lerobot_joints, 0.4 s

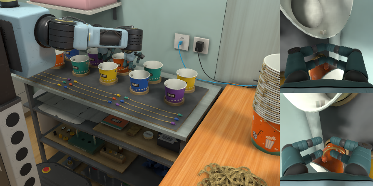R joints 77 33 -97 74 -119 49 57, 651 -161 71, 50 9 -86, -87 7 -50, 15, tips 19 -16 109, 19 16 109, -19 16 109, -19 -16 109. L joints 74 3 -94 55 -132 65 62, 652 20 78, 53 8 -84, 85 -6 53, 0, tips 19 4 110, 19 -7 111, -19 -6 110, -19 6 110. Torso joints 647. Base. Camera -575 -930 707, 75 44 -50, 52 -86 1
{"right_j1.pos": 76.5, "right_j2.pos": 32.5, "right_j3.pos": -97.2, "right_j4.pos": 74.3, "right_j5.pos": -119.2, "right_j6.pos": 48.8, "right_j7.pos": 57.1, "right_grip.pos": 14, "right_thumb_x.pos": 18.6, "right_thumb_y.pos": -15.8, "right_thumb_z.pos": 109.2, "right_index_x.pos": 18.6, "right_index_y.pos": 15.5, "right_index_z.pos": 109.2, "right_middle_x.pos": -18.6, "right_middle_y.pos": 15.6, "right_middle_z.pos": 108.7, "right_ring_x.pos": -18.6, "right_ring_y.pos": -16.0, "right_ring_z.pos": 109.1, "left_j1.pos": 74.0, "left_j2.pos": 3.0, "left_j3.pos": -93.6, "left_j4.pos": 54.6, "left_j5.pos": -132.5, "left_j6.pos": 64.5, "left_j7.pos": 62.1, "left_grip.pos": 0, "left_thumb_x.pos": 18.6, "left_thumb_y.pos": 3.6, "left_thumb_z.pos": 110.1, "left_index_x.pos": 18.6, "left_index_y.pos": -7.3, "left_index_z.pos": 111.3, "left_middle_x.pos": -18.6, "left_middle_y.pos": -6.5, "left_middle_z.pos": 110.1, "left_ring_x.pos": -18.6, "left_ring_y.pos": 5.8, "left_ring_z.pos": 109.5, "t1.pos": 647.3, "forward.pos": 0.0, "left.pos": 0.0, "turn_left.pos": 0.0}

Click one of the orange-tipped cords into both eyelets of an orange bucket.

{"right_j1.pos": 76.5, "right_j2.pos": 33.0, "right_j3.pos": -97.2, "right_j4.pos": 74.4, "right_j5.pos": -119.0, "right_j6.pos": 48.6, "right_j7.pos": 56.6, "right_grip.pos": 21, "right_thumb_x.pos": 18.6, "right_thumb_y.pos": -19.8, "right_thumb_z.pos": 109.2, "right_index_x.pos": 18.6, "right_index_y.pos": 19.5, "right_index_z.pos": 109.2, "right_middle_x.pos": -18.6, "right_middle_y.pos": 19.6, "right_middle_z.pos": 108.6, "right_ring_x.pos": -18.6, "right_ring_y.pos": -20.0, "right_ring_z.pos": 109.1, "left_j1.pos": 74.0, "left_j2.pos": 3.0, "left_j3.pos": -93.6, "left_j4.pos": 54.6, "left_j5.pos": -132.5, "left_j6.pos": 64.5, "left_j7.pos": 62.1, "left_grip.pos": 0, "left_thumb_x.pos": 18.6, "left_thumb_y.pos": -0.5, "left_thumb_z.pos": 107.1, "left_index_x.pos": 18.6, "left_index_y.pos": 0.0, "left_index_z.pos": 106.2, "left_middle_x.pos": -18.6, "left_middle_y.pos": -1.0, "left_middle_z.pos": 105.8, "left_ring_x.pos": -18.6, "left_ring_y.pos": 0.6, "left_ring_z.pos": 106.1, "t1.pos": 647.3, "forward.pos": -0.2, "left.pos": 0.0, "turn_left.pos": 0.0}
